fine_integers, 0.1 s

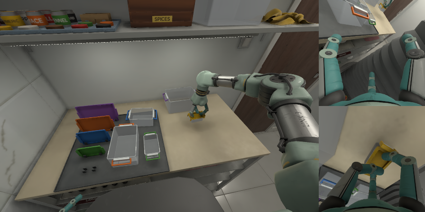R 589 -329 111, 1 0 -100, -100 -8 -1, 43, tips 0 21 120, 27 20 143, -27 20 143. L 182 218 112, 52 -79 -32, -9 -43 90, 142, tips 0 82 147, 71 -41 147, -71 -41 147. Base. Camera 106 -14 639, 73 -12 -67, -17 -99 0
58866,-32895,11128,-23056,21305,-108,4288,0,2132,11957,2663,1951,14321,-2740,2012,14333,18201,21823,11227,19314,2558,6057,14210,0,8198,14659,7106,-4106,14654,-7105,-4105,14655,0,0,0

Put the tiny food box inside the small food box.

58869,-32897,16490,-23089,21316,-75,7216,0,2137,11876,4945,2328,14521,-5046,2465,14538,18195,21828,11224,19310,2567,6049,14210,0,8202,14656,7108,-4107,14653,-7108,-4107,14653,-15,1,-3
